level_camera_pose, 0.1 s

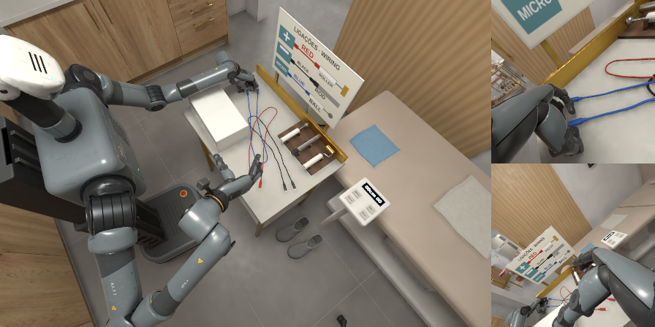R -22 641 293, -9 33 94, 98 22 2, 96, tips 17 -13 122, 29 106 123, 6 107 125, -18 107 121. L 9 1011 853, 0 99 -11, -93 -4 -37, 13, tips 17 -25 107, 26 -64 108, 6 -44 74, -13 -40 66. Base. Camera 1827, 0 92 40, 100 0 0
R494660323491533594598522502096t500500500i500500500m500500500r500500500 L502753463500599489407496463013t500500500i500500500m500500500r500500500 B500500500

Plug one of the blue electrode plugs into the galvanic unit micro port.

L502753463500599489407496463006t501492498i500506497r500500499
